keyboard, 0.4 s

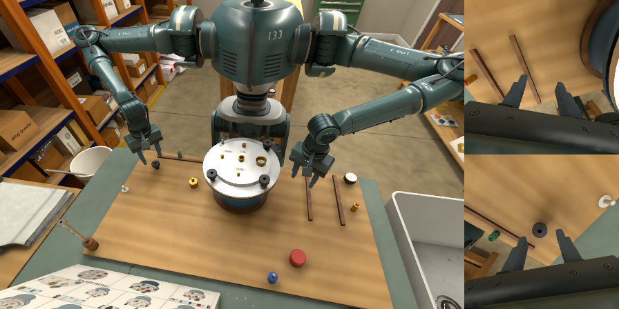R -305 599 537, -1 100 -1, -77 -1 -64, 50. L 221 562 408, 0 100 1, -76 -1 65, 50. Base. Camera 676, -1 74 68, 100 1 0

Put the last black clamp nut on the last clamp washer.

R> f2 q2 x11 L> r7 q1
